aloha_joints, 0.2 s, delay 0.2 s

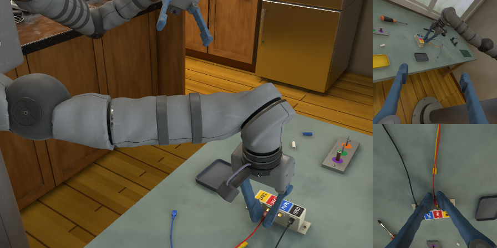R joints 69 -12 -25 24 58 -101 -21, 718 5 36, 8 17 -98, -96 29 -3, 7. L joints -2 55 31 111 -98 103 -54, 438 371 257, 38 -81 -45, -72 -56 40, 124. Camera 748 -556 571, -27 81 -52, 95 31 0
[-0.043, 0.952, 0.535, 1.931, -1.710, 1.806, -0.943, 1.00, 1.211, -0.215, -0.437, 0.414, 1.017, -1.769, -0.364, 0.06]

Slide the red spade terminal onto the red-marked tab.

[-0.043, 0.952, 0.536, 1.929, -1.710, 1.807, -0.945, 1.00, 1.243, -0.243, -0.444, 0.353, 1.003, -1.723, -0.380, 0.05]
